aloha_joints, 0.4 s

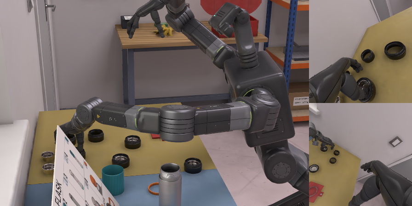R joints 140 34 -64 98 -88 115 -116, 446 -141 345, 0 0 -100, 100 0 0, 96, tips 15 -12 123, 21 106 124, 4 106 125, -13 107 122, -28 104 102. L joints 115 35 -105 72 104 -42 -5, 703 151 21, 8 -6 -100, -78 62 -10, 56, tips 13 -11 124, 24 -82 125, 6 -83 126, -10 -40 66, -21 -39 60. Torso joints 125. Base. Camera 425 1617 794, 0 -93 -38, -100 1 0
[2.009, 0.614, -1.831, 1.255, 1.813, -0.727, -0.084, 0.59, 0.013, -0.011, 0.124, 0.024, -0.082, 0.125, 0.006, -0.083, 0.126, -0.010, -0.040, 0.066, -0.021, -0.039, 0.060, 2.435, 0.596, -1.111, 1.713, -1.542, 2.009, -2.026, 1.00, 0.015, -0.012, 0.123, 0.021, 0.106, 0.124, 0.004, 0.106, 0.125, -0.013, 0.107, 0.122, -0.028, 0.104, 0.102, 0.125, 0.000, 0.000, 0.000]

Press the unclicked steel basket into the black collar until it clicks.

[2.029, 0.637, -1.811, 1.283, 1.802, -0.742, -0.072, 0.58, 0.016, -0.012, 0.125, 0.024, -0.082, 0.125, 0.006, -0.083, 0.126, -0.010, -0.040, 0.066, -0.021, -0.039, 0.059, 2.444, 0.594, -1.106, 1.712, -1.538, 2.015, -2.024, 1.00, 0.015, -0.012, 0.123, 0.021, 0.106, 0.124, 0.004, 0.106, 0.125, -0.013, 0.107, 0.122, -0.028, 0.104, 0.102, 0.125, 0.000, 0.000, 0.000]
